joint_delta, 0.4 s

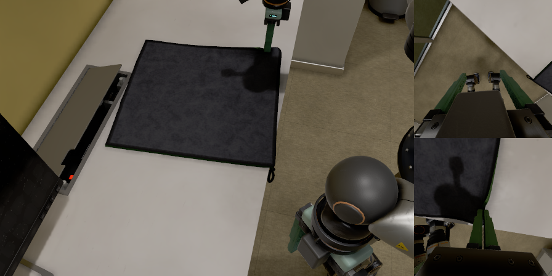R joints 87 131 -97 104 -91 80 13, 118 -614 51, 1 -1 -100, -63 -78 0, 2. L joints 105 1 -89 64 103 -98 65, 473 -31 213, 0 0 -100, 0 -100 0, 80. Torso joints 243. Camera 708 74 798, -30 -53 -79, -86 50 0

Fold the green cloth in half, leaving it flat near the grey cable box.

R506510551494555546483498 L500501500501500501500500
